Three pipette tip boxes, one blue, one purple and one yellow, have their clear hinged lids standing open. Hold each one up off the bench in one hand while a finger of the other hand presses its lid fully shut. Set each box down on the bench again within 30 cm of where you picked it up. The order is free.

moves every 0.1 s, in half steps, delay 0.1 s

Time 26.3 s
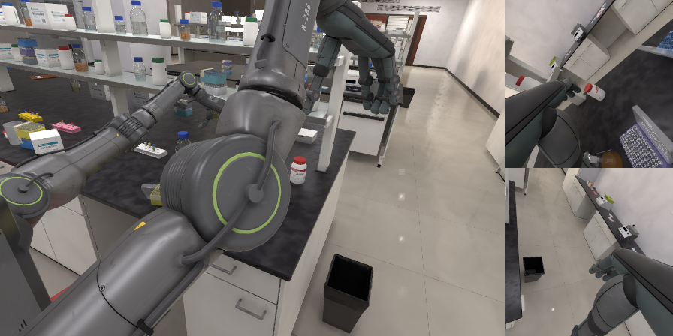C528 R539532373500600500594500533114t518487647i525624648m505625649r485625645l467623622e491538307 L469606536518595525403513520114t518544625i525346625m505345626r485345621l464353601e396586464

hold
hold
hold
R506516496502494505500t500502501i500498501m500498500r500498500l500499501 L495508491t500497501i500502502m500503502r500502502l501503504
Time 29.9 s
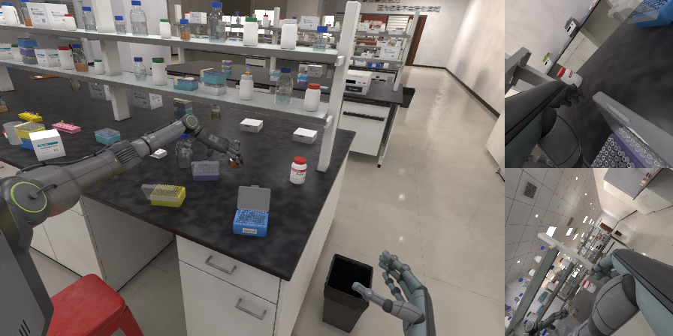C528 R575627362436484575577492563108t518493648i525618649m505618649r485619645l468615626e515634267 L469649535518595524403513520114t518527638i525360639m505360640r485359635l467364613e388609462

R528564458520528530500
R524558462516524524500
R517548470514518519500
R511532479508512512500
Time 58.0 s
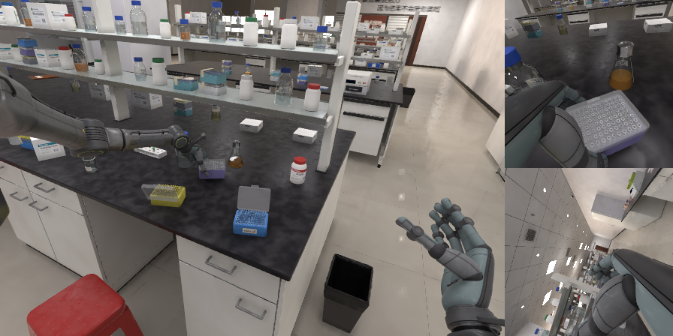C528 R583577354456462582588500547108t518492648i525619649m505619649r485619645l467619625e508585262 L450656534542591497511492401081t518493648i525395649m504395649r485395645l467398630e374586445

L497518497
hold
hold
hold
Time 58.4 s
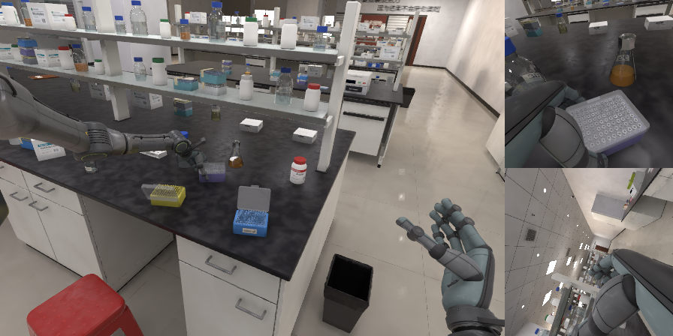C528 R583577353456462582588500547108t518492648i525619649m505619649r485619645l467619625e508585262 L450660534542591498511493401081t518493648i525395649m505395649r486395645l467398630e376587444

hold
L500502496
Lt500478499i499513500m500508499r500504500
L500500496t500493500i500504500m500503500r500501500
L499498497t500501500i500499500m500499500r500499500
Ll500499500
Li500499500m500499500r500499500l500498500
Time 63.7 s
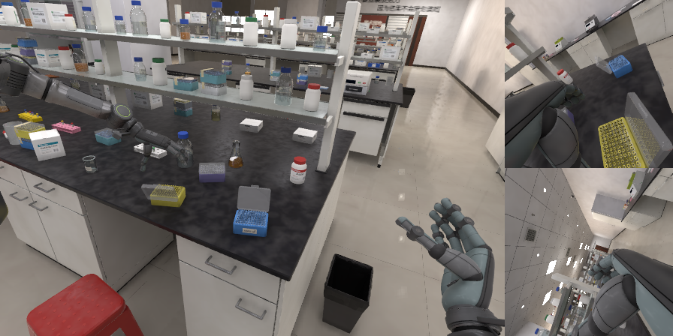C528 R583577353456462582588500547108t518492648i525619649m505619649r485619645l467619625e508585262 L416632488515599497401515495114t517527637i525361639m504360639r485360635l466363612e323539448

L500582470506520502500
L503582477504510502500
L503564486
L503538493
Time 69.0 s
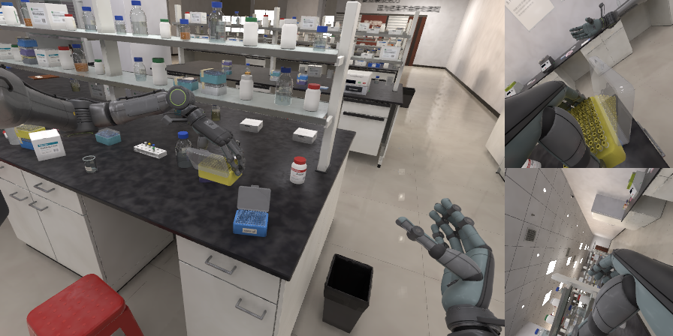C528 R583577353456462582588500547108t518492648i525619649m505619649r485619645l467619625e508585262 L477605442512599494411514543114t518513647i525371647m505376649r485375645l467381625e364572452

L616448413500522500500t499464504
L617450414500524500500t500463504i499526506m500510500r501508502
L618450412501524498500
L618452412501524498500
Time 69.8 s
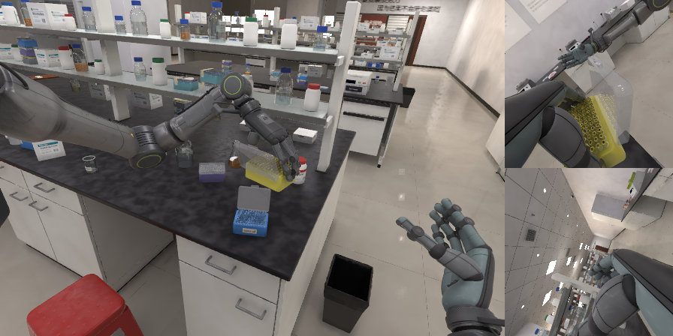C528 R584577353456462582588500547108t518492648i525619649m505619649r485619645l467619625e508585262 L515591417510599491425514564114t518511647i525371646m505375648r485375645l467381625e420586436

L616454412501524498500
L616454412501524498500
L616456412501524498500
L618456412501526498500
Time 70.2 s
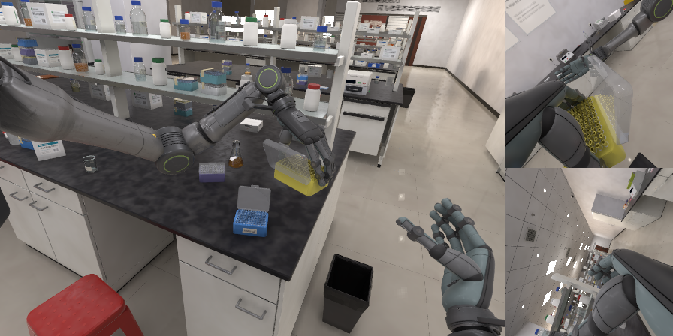C528 R584577353456462582588500547108t518492648i525619649m505619649r485619645l467619625e508586262 L534584403508599489434514574114t518511647i525371646m505375648r485375645l467381625e444581423

L617456414501526498500
L612456416501526498500t498465504r501509502
L606460420501526498500
L589466431502522496500
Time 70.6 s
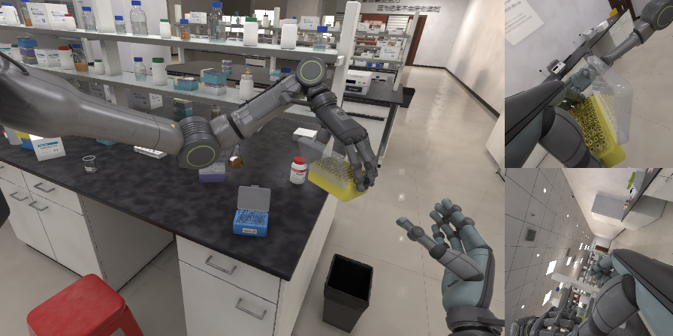C528 R584577353456462582588500547108t518492648i525619649m505619649r485619645l467619625e507586262 L553578390506599488445514583114t518511647i525371646m505375648r485375645l467381625e464569410

L572472445502518496500
L548478463
L525486480
hold
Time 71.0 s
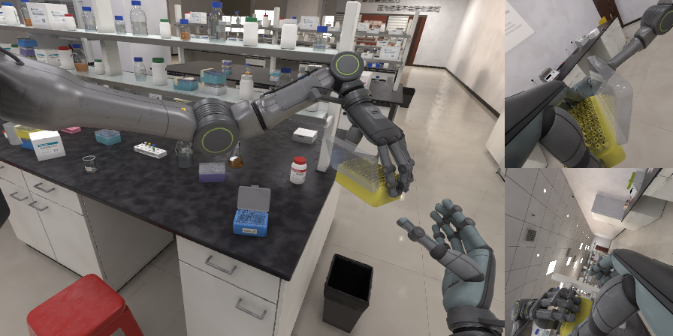C528 R584577353456462582588500547108t518492648i525619649m505619649r485619645l467619625e507586262 L565574382505599488454513588114t517511647i525371646m505375648r485375645l467381625e476554400

hold
hold
hold
hold
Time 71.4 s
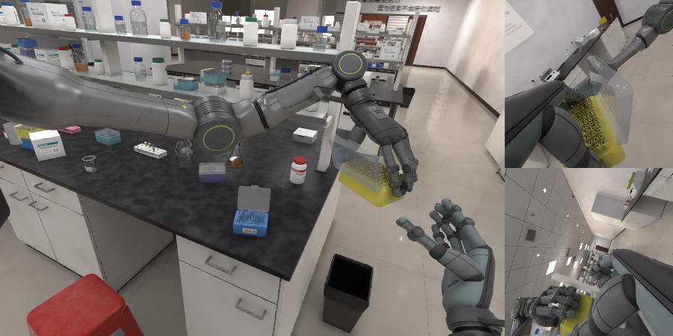C528 R584577353456462582588500547108t518492648i525619649m505619649r485619645l467619625e507586262 L566574381506599488454514588114t517511647i525371646m505375648r485375645l467381625e477553399

hold
R482496517
R470498537
R457498562501500498500
R449498576503500499500 Lt499466504i500527506r500509502
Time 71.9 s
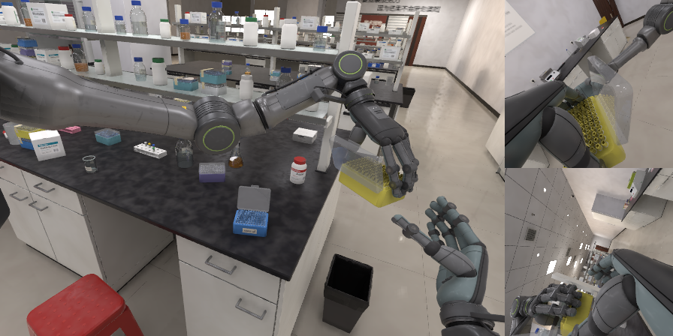C528 R582578356456462581588500547108t518492648i525619649m505619649r485619645l467619625e507586263 L566574381506599488454514588114t517511647i525371646m505375648r485375645l467381625e477553399

R449498581
R452498573t500501500i500499500m500498500r500499500l500499501
R460496559t500505500i500495500m500495500r500495500l500496502
R468496545t500508500i500492500m500492500r500492500l500494503
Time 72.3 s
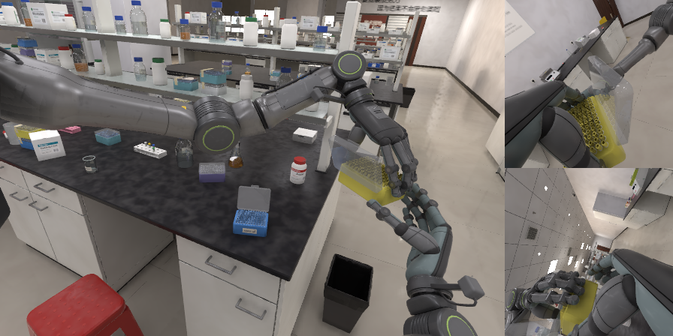C528 R575578369456461581588499547107t518493648i525618649m505618649r485618645l467618625e503587271 L566574382506599488454514588114t518511647i525372647m505375648r485375645l467381625e477553399

R479496526t500510500i500490500m500490500r500490500l500492503
R487496512t500510500i500490500m500489500r500490500l500491503
Rt500502500i500499500m500499500r500495500l500496502
R494496498t500513500i500494500m500497500r500496500l500497501
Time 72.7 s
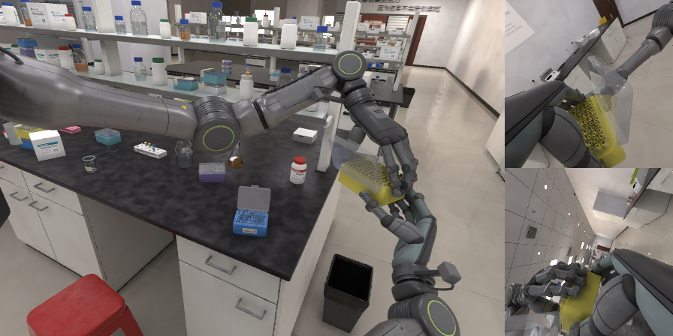C528 R572578374456461581588499547084t518505648i525606649m505606649r485606645l467608629e501587274 L566574382506599488454514588114t518511647i525372647m505375648r485375645l467381625e477553399

Rt501527498i500487500m500494499
Rt502538496i499480500m500490499
Rm500490499
Rt502538495i499477499m500486499r500497500l500497500
Rt502537494r500496500l500496500
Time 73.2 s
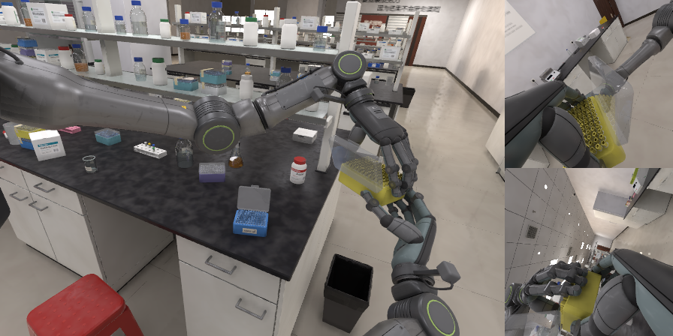C528 R572578374456461581588499547080t518509649i525606650m505607649r485604645l467606630e500587274 L566574382507599488454514588114t517511647i525372647m505376648r485375645l467381625e477553399

hold
Lt500484503i500513504m500506501r500505501l500499500
Lt499500500i500501500m501500500r500500501
L495494496t500500501i500499499m500499499r500499500
Rt502534496i500479499m500488499 Lt500499500r500499499
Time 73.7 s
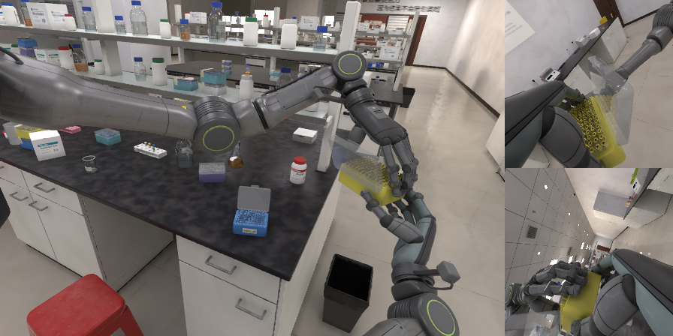C528 R572578374456461581588499547080t518508648i525606650m505606649r485600645l467602630e500587274 L566574382506599488454514587114t517513646i525371646m505375648r485375645l467381624e477553399

Rt501531497i500480499 Lt500498501i500499499m500499499r500499499l500499500
Rt501530497i500481499m500489499 Lt501496501m500499499r500499499l500499499
Rt501529497i499482499 L497484497t501498501i500496497m500496497r501496497l500496498
Rt501529497i499483499m500490499 L495464496t501506496i500493495m500491494r501492494l501494496
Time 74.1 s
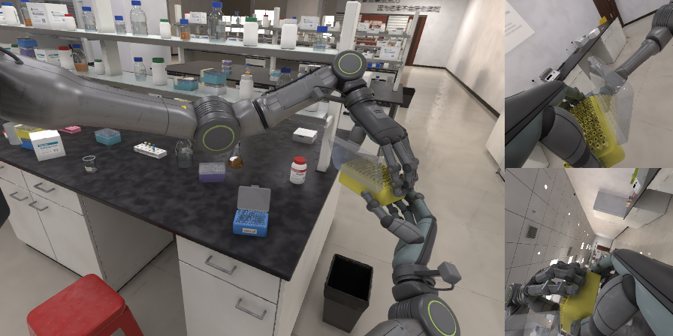C528 R572578374456461581588499547080t518508648i525605649m505606649r485600645l467602630e501587274 L566574382506599488454514588114t517517645i525369645m505373647r484372644l467381624e477553399

L491436496t500513492i500491494m500488493r501491494l500488492
Rt502528497 L485408494t500509494i500495497m500493496r500494496
L470390488t500502498i500499500m500498500r500498499
L452380480500498500500t503499501i500502502m500502502
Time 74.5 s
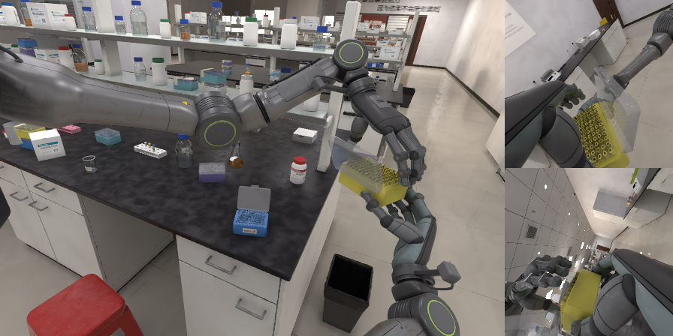C528 R572578374456461581588499547080t518508648i525606649m505606649r485600645l467602630e501587274 L565566381506599488454514588114t518526640i525361639m504361640r485363637l468374620e478549400

L433394473495490502500t502499501i500503502l499495497
R494494498t502527498i500483500 L422418468492478503500t500499500i500503501m500502501
L414444467488468504500i500502501
L408468466485460505500l499496497
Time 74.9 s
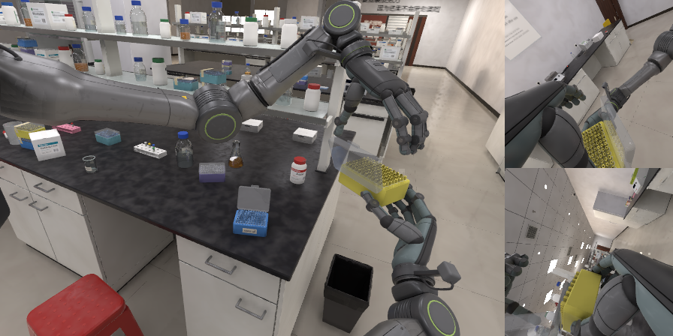C528 R572578374456461581588499547080t518508648i525606649m505606649r485600645l467602630e501587274 L557549378507599487450515585114t519525640i525364641m504363642r485363637l468371618e476548403

Rt502529497i500482499 L402482464482458506500t499499501i500502501m500502501r500502501l499507505
Rt502531497i500481499m500489499 L399494461482456506500t500495503i500505503m500505503r500505504
Rt502532496 L398504460482454506500t500492505i500508505m500508505r500508505
L399512461482454506500t500492505m500504503r500506504l500499499
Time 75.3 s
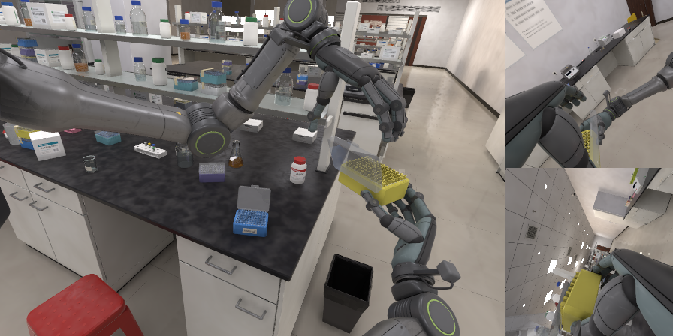C528 R572578374456462581588499547080t518508648i525605649m505606649r485600645l467602630e501587275 L543545372509598481432520571114t518522641i525366643m505366643r485365639l467375621e469561407

L402522464482452506500t500491503i500505502m500502501r500505503l500499499
Rt503530497i499482499 L410534467482454506500t500500499i500502501m500501501r500501501l500501500
R495496496 L423546472482454506500t500499500i500503501m500505502r500504502l500502501
Rt502528498i500483500m500490499 L442554478482458506500t500494502m500502500
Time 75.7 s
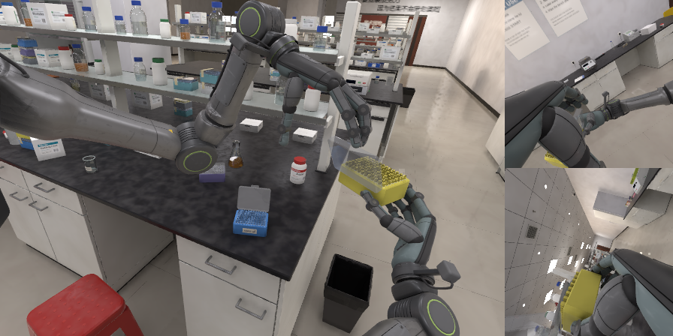C528 R572578374456462581588499547080t518508648i525606649m505606649r485600645l467602630e501587275 L528548367513596475416524549114t518513646i525373647m505371647r486372643l467376621e461574409

L462560487485462505500t500478505i500510503m500505500
L483562493490472504500t500501500i500501501m500501501
Rt502529497i499482499 L501554503492480503500t500500501i500501501m500503502
Rt502533496i499480499m500488499 L523520512t500511498i500496499m500500501
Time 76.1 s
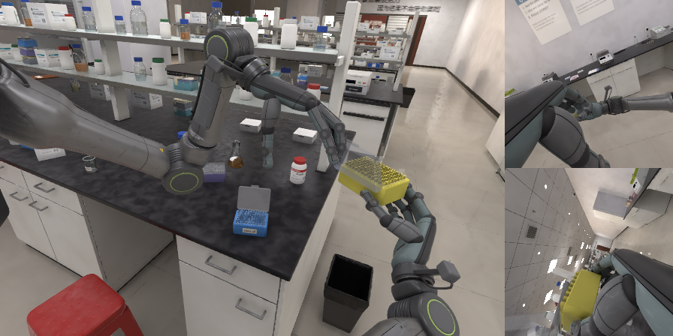C528 R572578374456462581588499547080t518508648i525606649m505606649r485600645l467602630e501587275 L521557364517594471407526527106t518501649i525380649m505376648r486375645l467377622e454587405

Rt502534496 L541482521t500505499
L556456527m500499500
Rt502533496 L562448532
L569454533
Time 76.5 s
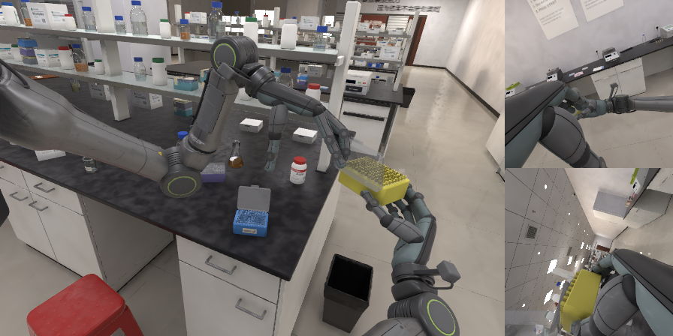C528 R572578374456462581588499547080t518508648i524606649m504606649r485600645l467602630e501587275 L526558367517594469406525522114t518512647i525377649m505376649r486375645l467377622e454587405

L574466537
L576482540
L578498541501498498500
L576518540
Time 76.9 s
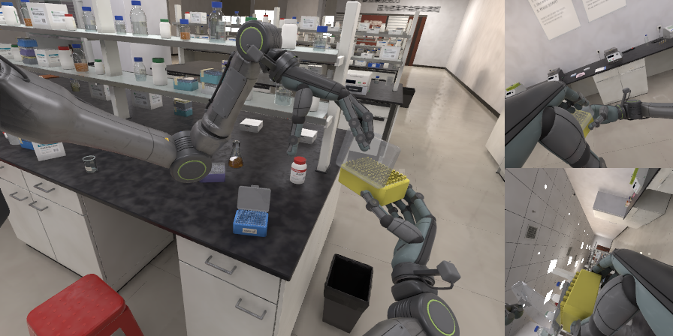C528 R572578374456461581588499547080t518508648i524606649m504606649r485600645l467602630e501587274 L538552373517594469406524523114t518513647i525377649m505375649r486375645l467377622e459578408

Rt502532496i500481499m501489499 L572534536
L561546531
L548554524
L533554516
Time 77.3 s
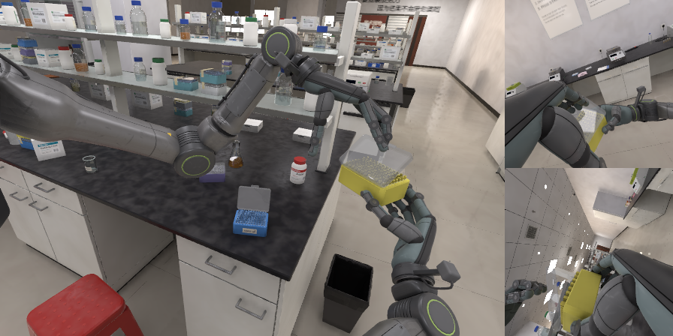C528 R572578374456461581588499547080t518508648i525606649m505606649r485600645l467602630e501587274 L550556380517594469406524523114t518513647i525377649m505375649r486375645l467377622e461575408

Rt502530497i500482500m500489499 L520552508
Rt502529497 L511544505
Rt501528497 L506536502
L500524500
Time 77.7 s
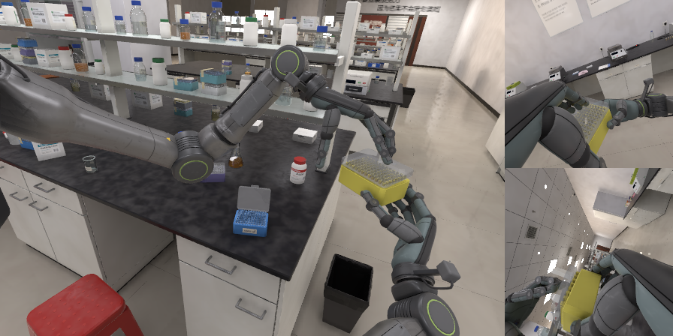C528 R572578374456462581588499547080t518508648i525606649m505606649r485600645l467602630e501587274 L555564382517594469406525522114t518513647i525377649m505375649r486375645l467377622e460578407

Rt502530497
hold
Lm499501501
R493490497501500498500t503530497i500480499
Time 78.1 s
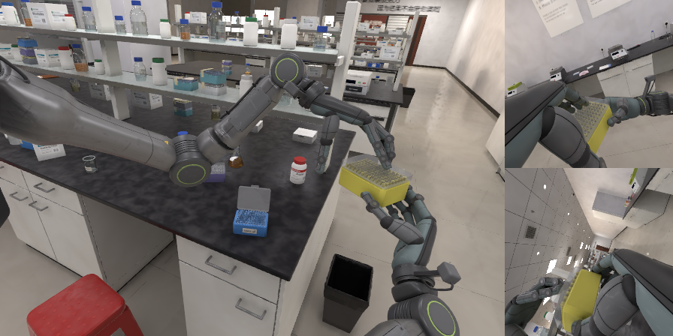C528 R572578374456462581588500547080t517508648i524606649m504607649r485600645l467602630e501587274 L555567382519593469406526522114t518513647i525377649m505374648r486375645l467377622e459580406

hold
Lm499502501
hold
L499506497
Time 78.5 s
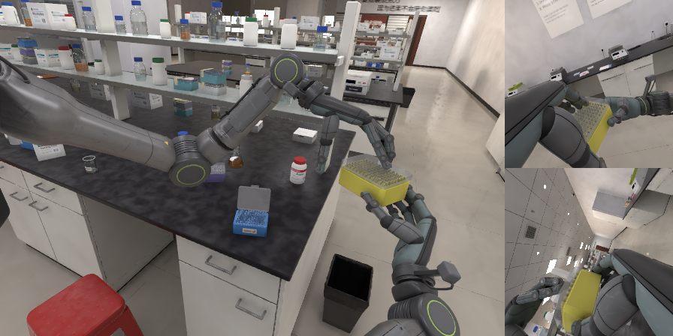C528 R572578374456462582588499547080t517508648i524606649m504607649r485600645l467602630e500588274 L555567382520593470406527522114t518513647i525377649m505374649r486375645l467377622e458580406

L499508497m499503501
L497510497m499504501
hold
Rt504529497i500482499 Lm499504502
Lm499505502
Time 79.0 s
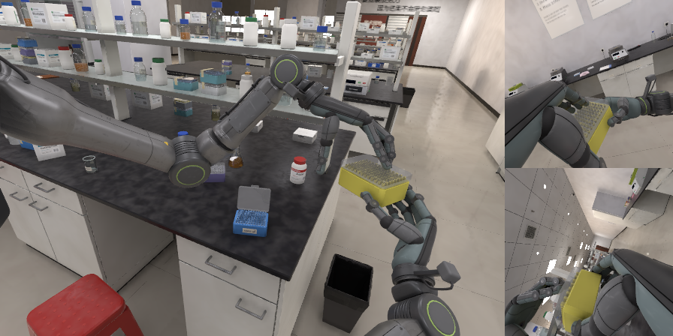C528 R572578374456462582588500547080t517508648i524606649m504606649r485600645l467602630e500588274 L555567382520593470406527522114t518513647i525377649m505374649r486375645l467377622e458581406

Rt504531496i501481499
hold
Rt503529497i501482500 L498504499500500506500m499506501
L497498501498494510500m499507501
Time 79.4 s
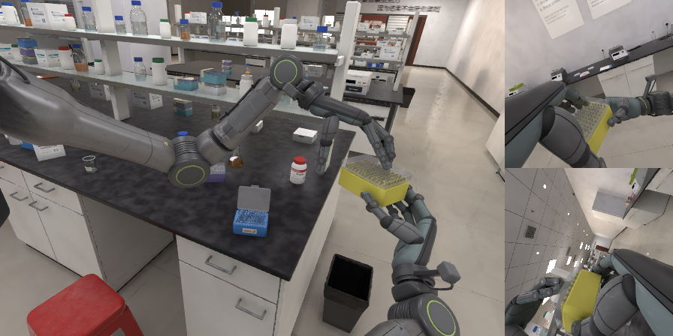C528 R572578374456462582588500547080t517508648i524606649m504606649r485600645l467602630e500588274 L555567382520593470406528522114t518513647i525377649m505373649r486375645l467377622e458581406

Rt503527498i501483500m501490499 L498490504495486513500
Rt503526498 L501486507491476516500
Rt503525498 L504482512488468519500m498506501
Rt503527498 L508482518485462520500
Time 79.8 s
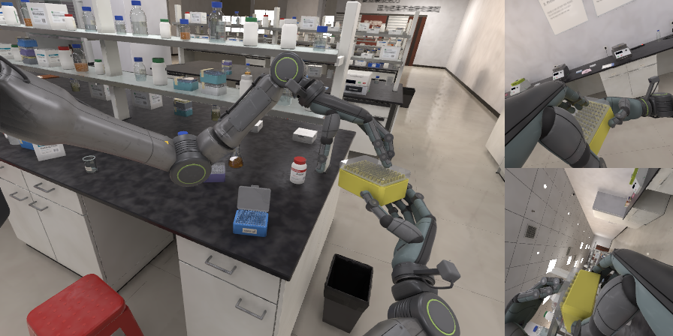C528 R572578374456462581588499547080t517508648i524606649m504606648r485600645l467602630e500588274 L555566383519593468404525516114t518513647i525377649m505376649r486375645l467377622e459580406

R495496496 L511482522483458521500m498503501
Rt503528498 L513484525482456523500m499501501
L515486528482454523500m500499500
Rt503530497i500482499 L516490528483454521500m500498500
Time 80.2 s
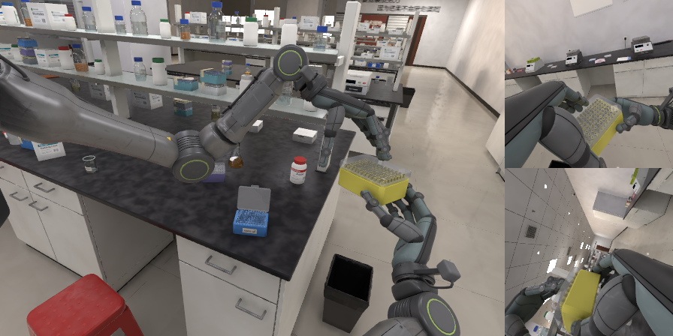C528 R572578374456462581588499547080t518508648i525606649m504606648r485600645l467602630e500587274 L557563386516592463401515493114t518513647i525377649m504380650r486375645l467377622e461577406

Rt502531497m501489500 L517496527483454519500t500498500i500502500m500500499r500502500l500499500
Rt502532496i500481499 L519504523483456519500t500496501i500504500m501498499r500505500l500501501
L520514515486460518500i500503500m501498499
L522538500490472513500t500494502i500496499m501500500l500504502
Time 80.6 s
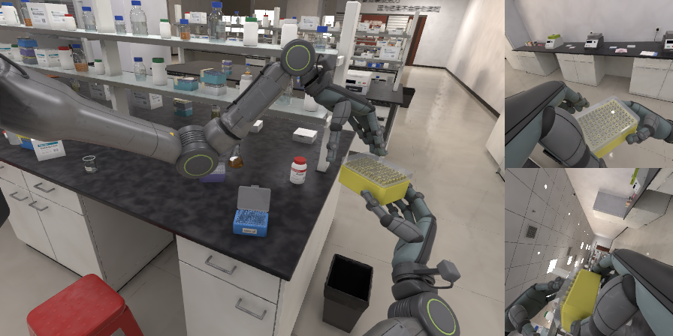C528 R572578374456462581588499547080t518508648i525606649m505606649r485600645l467602630e500587274 L560563391515589458405501468112t518511647i525383651m504379649r486377645l467376622e464573406

Rt502530497m500489499 L521558485494484508500t500487502i500498499m500504500r500504500l500505503
L519564475t501476503i500505501m500507501
Rt502528497i499483499 L513554475t501465501i500515503m500510501
Rt502527497m500490499 L505532483t500510498i500497499m500501500l500496498
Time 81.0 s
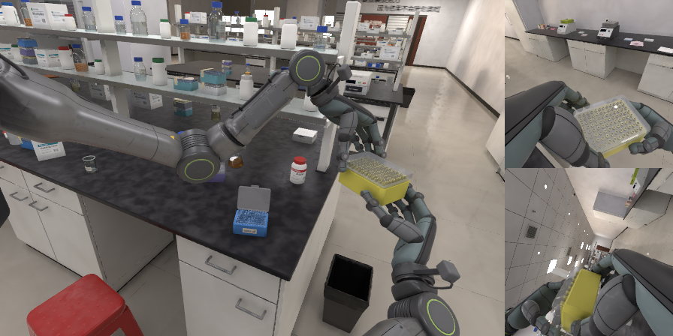C528 R572578374456462581588499547080t518508648i525606649m505607649r485600645l467602630e500587274 L564570390515588455410493457096t518497650i525385651m505381649r486383645l467382625e465575401

Li500491497m500501499r499504500l500498499
Rt504526498i500483500 L499508491501500498500m500503499r499508500l500502501
Rt504525498i500485500m500491500 Lm500508500r500510500l500507503
Lm500511500r500511500l500508504
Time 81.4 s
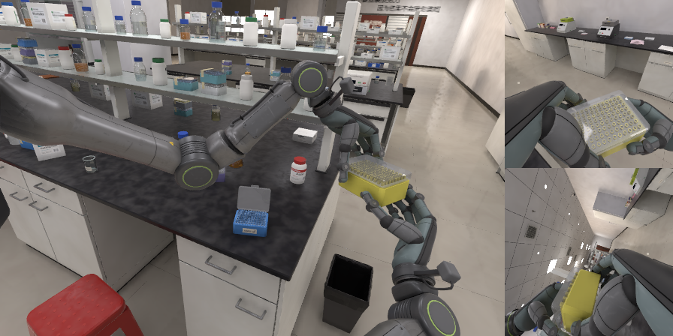C528 R572578374456462581588499547080t518508648i524605649m505606648r485600645l467602630e500588274 L565574388515588456410493456103t518505648i524383651m505386649r485387645l467381624e464578399

Rt502524499 Lt500498500i501496499m500501500r500497500l500503501
Lt500482502i500504501m500501500r500494500
Lt501467502i500512503m500504500l500499500
Rt501527498i500484500 Lt501462500i499518503m500508499r500501500
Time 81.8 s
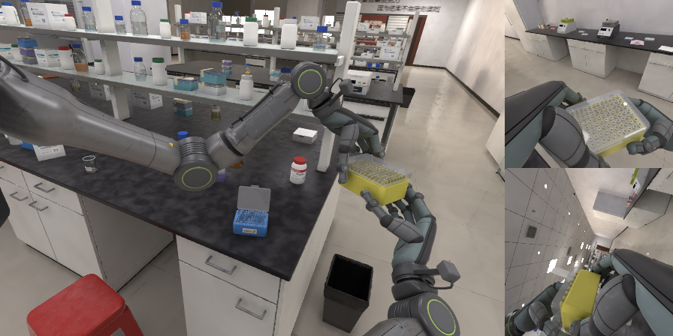C528 R572578374456462581588499547081t519507648i524606649m505606649r485600645l467602630e501587274 L565575388516588456410494456097t518502649i525382650m505392649r485390645l467387627e464578399

Rt501531497i500482500m501490500 Lt501469499i499517502m500508499r500505500
Ri500481499m501489499 Lt501470498i499519501m500512499l500503501
Rt502532496i500480499 Lt502471498m500514499r500505500
Rt502533496i500479499m500487499 Li500513501r500506500
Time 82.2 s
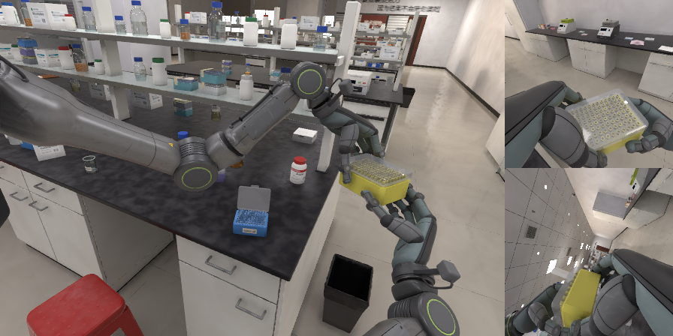C528 R572578374456462582588499547080t518509648i525606649m505607649r485600645l467602630e500588274 L564575388516588456410494456082t518491649i524390652m505392649r485391645l467387627e464578399

hold
Rm500488499 Lr500504500
hold
Rt501531496
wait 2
Rt501522498i500486500m500492499
R494496493t500506500i500496500m500497500
Rt500499500i500501500m500501500
Rr500501500l500501500
Rt500499500r500502500l500502500
R497496492t500499500i500500501m500501500l500502500 Lt500472498r501503500
R504494480t500497500i500502500m500503500r500504500l500503500
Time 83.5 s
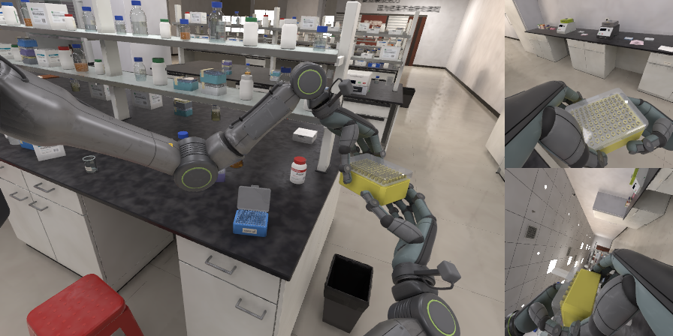C528 R572578374456462581588499547084t518507648i524609649m504609649r485601645l467603630e500588274 L565575388516588456410494457081t518491649i525391651m505392649r485392645l467389628e464578399

R513494464t500492500i500506500m500507500r500509500l501505499
R524494441t500489500i501510500m500509501r500514500l501509497
R533496425t500489500m500508500r500513500l500510496 L496496498
R539496415i500503500m500504500r500509500l500508497 L483500515
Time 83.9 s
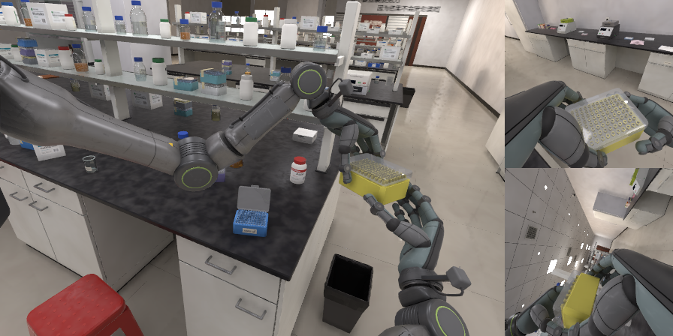C528 R574578370456462581588499547099t518499648i525616649m504616649r485610645l467609629e502588272 L565575388516588456410494456081t518491649i525391651m505392649r485392645l467389628e464578399

R539494416499500502500i500499500m501500500 L468504535
R534494428497500501500l500503499 L443512559
R525492445m500499500 L422518574500498500500
R513494464 L401526583500494500500
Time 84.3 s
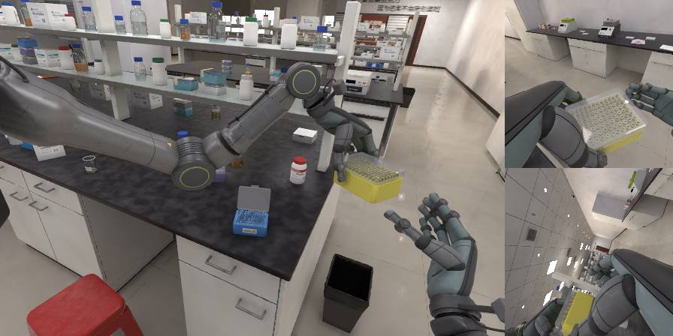C528 R581578357456462582588500547108t518492648i525618649m505619649r485619645l467618625e506587264 L561576392516589456410494456081t518491649i525391651m505392649r485392645l467389628e461580403

R503494482 L390532584500490500500
L381536583499482502500
L377538579501478503500
L376540576501474503500
